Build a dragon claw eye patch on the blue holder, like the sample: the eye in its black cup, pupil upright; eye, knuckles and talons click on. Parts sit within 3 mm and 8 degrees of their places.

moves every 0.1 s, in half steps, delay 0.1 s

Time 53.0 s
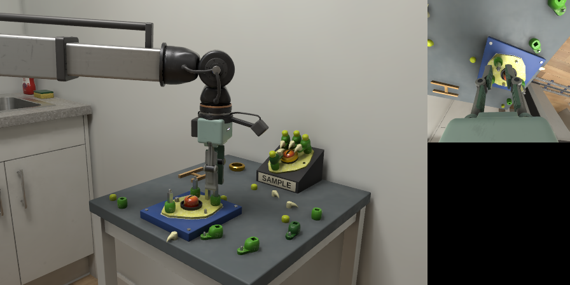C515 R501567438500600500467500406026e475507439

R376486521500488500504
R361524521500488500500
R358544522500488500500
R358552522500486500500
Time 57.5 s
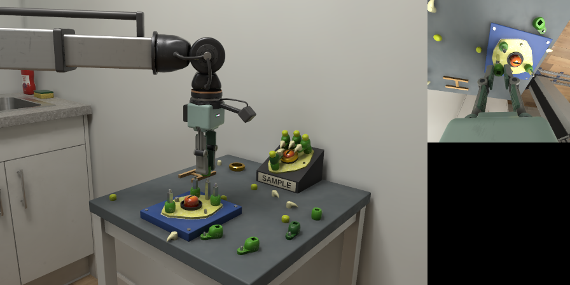C515 R498567445499600500454500411020e474509444

hold
hold
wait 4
R500504500500502500500
R500508500501506498500
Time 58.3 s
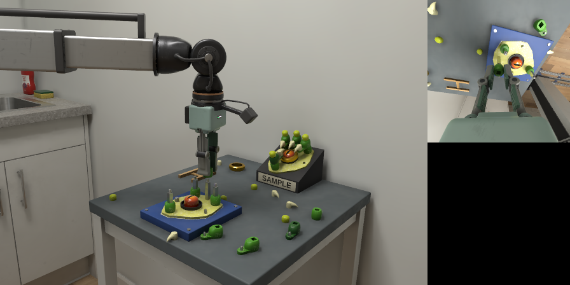C515 R498567445500600500454500411020e473509444

R500510500501508498500
R500512500
R500514500
R500514500
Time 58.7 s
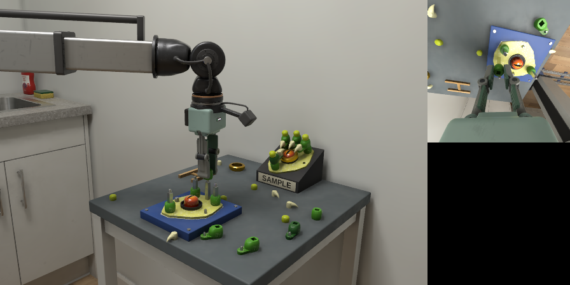C515 R498569445501600500451501413020e473511444

R500514500
R500514500
R500514500
R500514500
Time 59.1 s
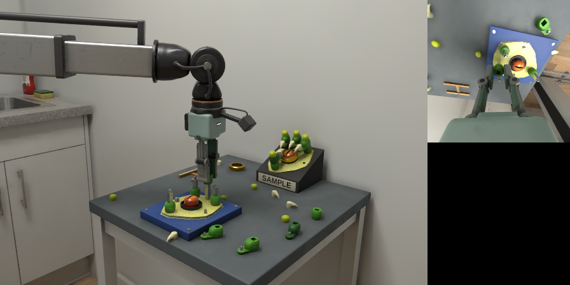C515 R498571445501600500451501413020e473513444

R500514500
R500514500
R500514500
R500514500
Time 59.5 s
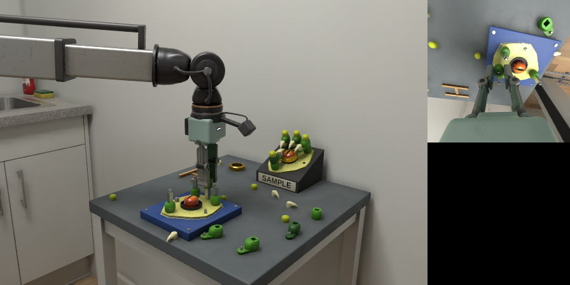C515 R498574445501600500451501413020e473515444

R500514500
R500514500
R500514500
R500514500
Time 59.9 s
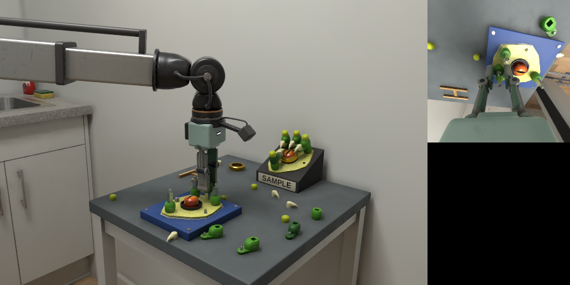C515 R498576445501600500451501413020e473518444

R500514500
R500514500
R500514500
R500514500
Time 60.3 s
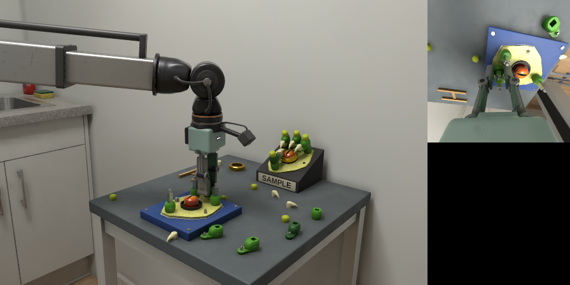C515 R498579445501600500451501413020e473520444

R500512500
hold
hold
hold
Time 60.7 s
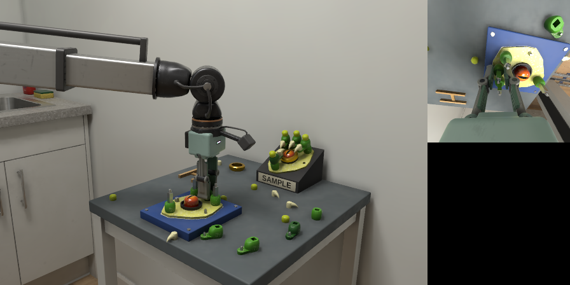C515 R498580445501600500451501413020e473521444

hold
R500502500500500500510
R500502500500500500506
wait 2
R500494500
R500470500
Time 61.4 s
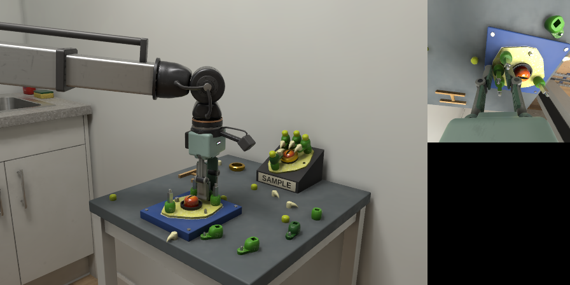C515 R498580445501600500451501413026e473521444

R501440503499500502500
R506406517499498502500
R513388539499498502508
R523416578499496502500
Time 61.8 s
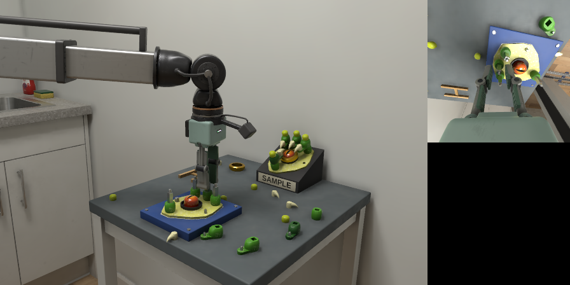C515 R499569446500600500451500413026e474509446

R536460613500494500513
R543506639500492500500
R546532647500492500505
R544544646500492500500
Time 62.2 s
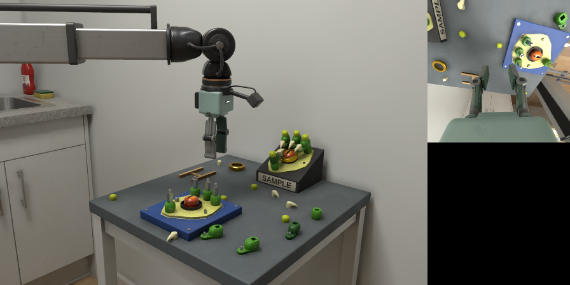C515 R505563465500600500454500411043e481506465

R544546646500492500506
R544546646500492500500
R545546644502492501503
R543548633503494499500
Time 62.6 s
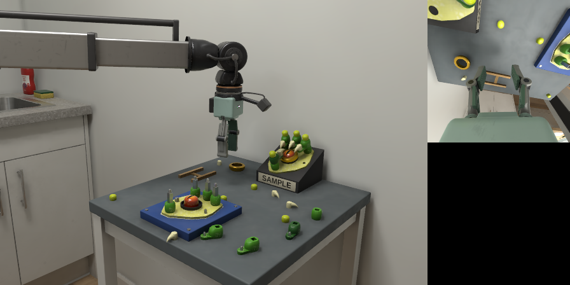C515 R513571490500600499459499409055e490514488

R537550615503494499500
R527550586
R517546556500496500500
R508530529
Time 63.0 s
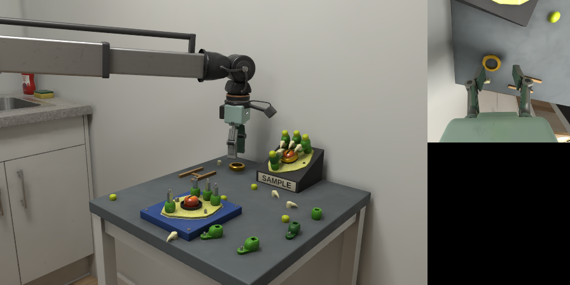C515 R519579509500600500462500408055e496521502

hold
hold
hold
hold
hold
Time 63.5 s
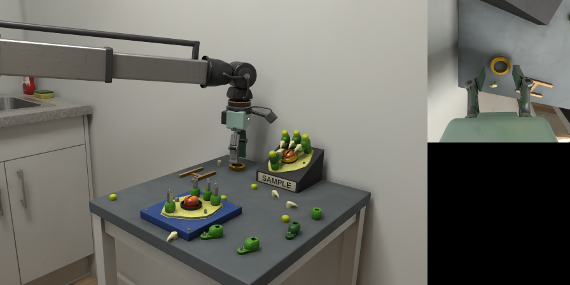C515 R520582512500600500462500407055e496523504

hold
R497518497
R496534494
R496534494
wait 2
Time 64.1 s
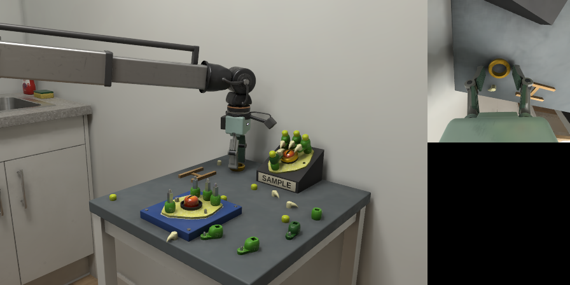C515 R519587511500600500462500407055e495527503

hold
R500500500500500500479
hold
hold
hold
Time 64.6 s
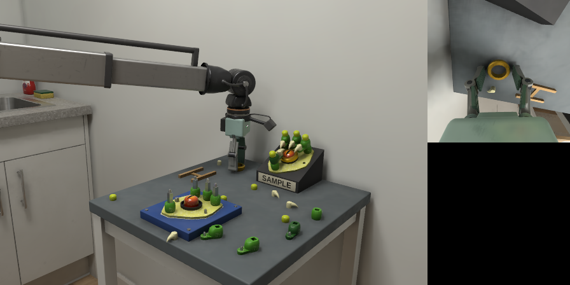C515 R519587511500600500462500407048e495527503

hold
hold
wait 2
R495476485500498500500
R488452465500496500500
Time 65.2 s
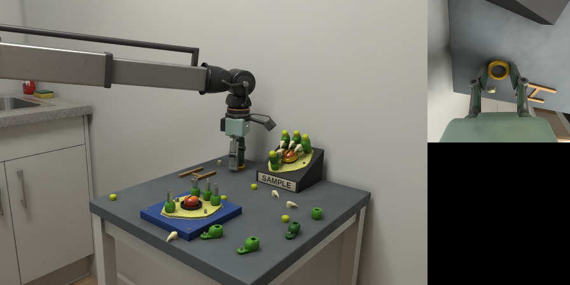C515 R519587511500600500462500407044e495526503

R473436425500492500500
R458438392500486500500
R449448366500482500500
R444454356500480500500
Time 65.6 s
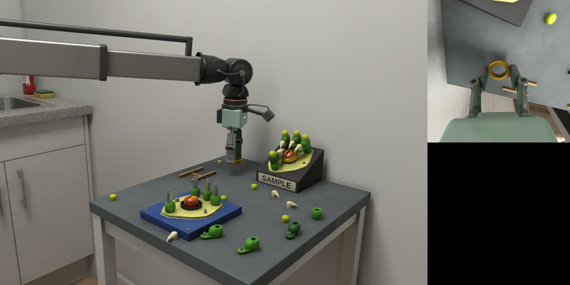C515 R514577497500600500468500405044e489517488

R444458352500480500500
R444460352500480500500
R444460352500480500500
R444460352497480501500
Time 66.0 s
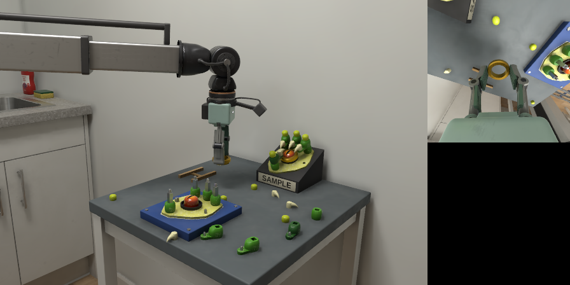C515 R504569472500600501479501402044e478511465

R442464351497482501500
R445474354497482501500
R451506372500484500500
R461542397500486500500
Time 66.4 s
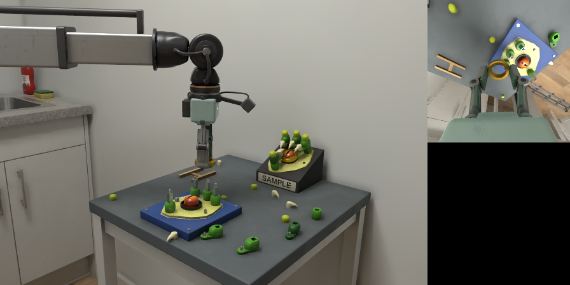C515 R494564447500600500491500400044e468507443

R476564435
R487562467
R495542490
R499520497
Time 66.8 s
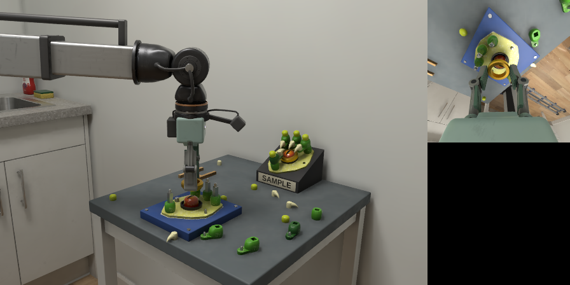C515 R490573436500600500495500400044e465515436

hold
R500500500500498500500
hold
hold
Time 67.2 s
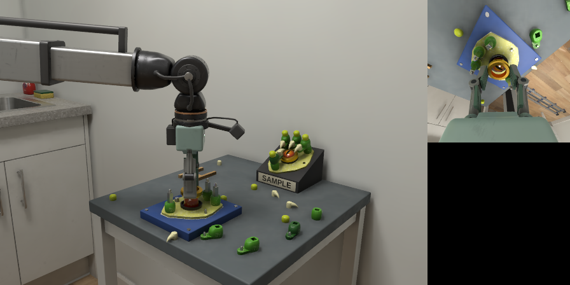C515 R490575435500600500496500400044e465516436

hold
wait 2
R500502500
R500508500
R500512500502500501500
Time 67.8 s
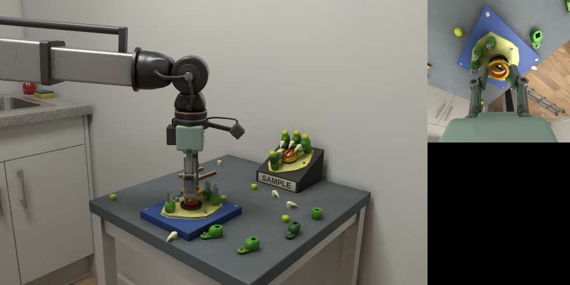C515 R490575435500600500496500400044e465516436

R500514500
R500512500
R500512500
R500512500
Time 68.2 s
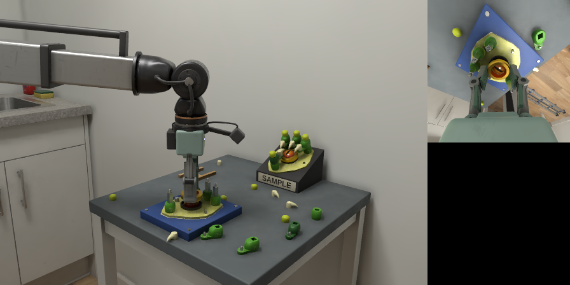C515 R490577436500600501496501400044e465518436

R501514498
R500514500
R500514500
R500512500
